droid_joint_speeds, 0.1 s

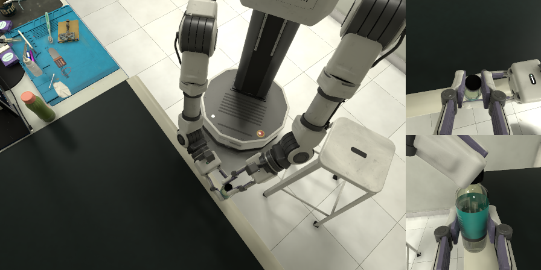R joints 86 -13 59 131 -61 19, 723 52 74, 56 81 -17, 82 -57 0, 33. L joints 113 -11 86 121 -34 34, 718 52 151, 55 -54 -64, -70 -72 1, 22. Torso joints 708. Camera 915 14 904, -38 -11 -92, -37 93 4

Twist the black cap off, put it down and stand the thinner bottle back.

[0.00, 0.00, -0.01, 0.00, 0.00, 0.00, 0.75, 0.09, -0.21, 0.21, 1.07, 0.11, -0.33, 1.00, 0.000]
